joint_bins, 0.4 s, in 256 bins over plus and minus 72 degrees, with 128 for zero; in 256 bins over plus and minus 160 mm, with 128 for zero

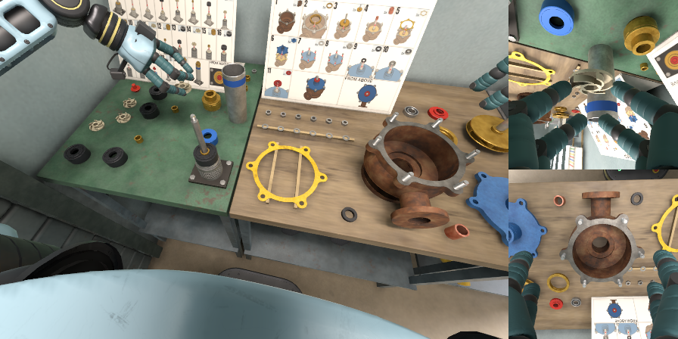R joints 137 61 -103 99 -62 114 132, 402 -299 1120, 0 0 -100, 0 100 0, 112, tips 19 -66 131, 19 66 131, -19 66 131, -19 -66 131. L joints 92 75 -81 98 120 -69 -135, 520 271 989, 29 -60 -74, 90 43 0, 36, tips 19 24 131, 19 -28 131, -19 -14 129, -19 13 129. Torso joints 604. Base. Camera 120 15 1289, 52 11 -85, 21 -98 0

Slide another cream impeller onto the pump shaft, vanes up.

128 128 128 128 128 128 128 255 128 128 128 128 128 128 128 128 128 128 128 128 134 135 138 151 134 121 142 49 128 128 128 128 128 128 128 128 128 128 128 128 128 128 128 128
